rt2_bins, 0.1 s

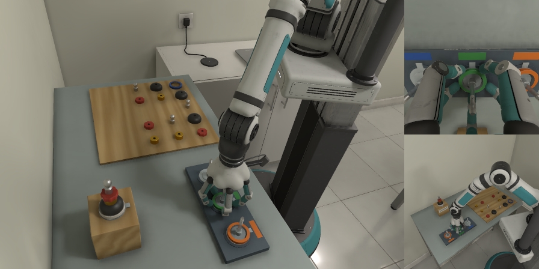R 325 487 34, 0 0 -100, 52 85 0, 55, tips 0 -33 147, 34 -10 146, 22 30 146, -21 30 146, -31 -10 146. Base. Camera 410 991 668, -2 -77 -64, -100 -5 8

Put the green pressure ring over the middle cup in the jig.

0 128 128 129 128 128 128 150 128 124 128 132 127 128 130 131 128 126 131 128 124 126 128 128 128 128
